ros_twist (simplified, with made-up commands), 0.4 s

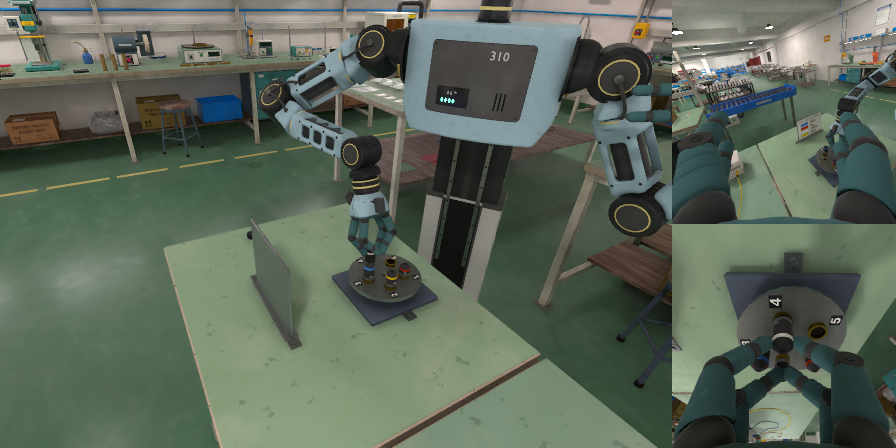R 295 -119 101, 17 29 -94, -85 53 1, 18, tips 19 -18 131, 19 16 131, -19 6 127, -19 -6 127. L 309 290 476, 49 -87 -7, -87 -47 -16, 112, tips 19 66 131, 19 -66 131, -19 -66 131, -19 66 131. Base. Camera 975 134 596, -76 -40 -51, -47 88 2

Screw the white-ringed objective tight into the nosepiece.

right_twist: {linear: {x: 0.002, y: 0.000, z: 0.000}, angular: {x: 0.00, y: 0.00, z: -0.06}}
right_gripper: {position: 0.004}
right_thumb: {thumb_x: 0.000, thumb_y: -0.013, thumb_z: 0.005}
right_index: {index_x: 0.000, index_y: 0.024, index_z: 0.010}
right_middle: {middle_x: 0.000, middle_y: 0.018, middle_z: 0.009}
right_ring: {ring_x: 0.000, ring_y: -0.018, ring_z: 0.009}
left_twist: {linear: {x: 0.001, y: -0.001, z: 0.000}, angular: {x: 0.00, y: 0.00, z: 0.00}}
left_gripper: {position: 0.112}
left_thumb: {thumb_x: 0.000, thumb_y: 0.000, thumb_z: 0.000}
left_index: {index_x: 0.000, index_y: 0.000, index_z: 0.000}
left_middle: {middle_x: 0.000, middle_y: 0.000, middle_z: 0.000}
left_ring: {ring_x: 0.000, ring_y: 0.000, ring_z: 0.000}
cmd_vel: {linear: {x: 0.000, y: 0.000}, angular: {z: 0.000}}
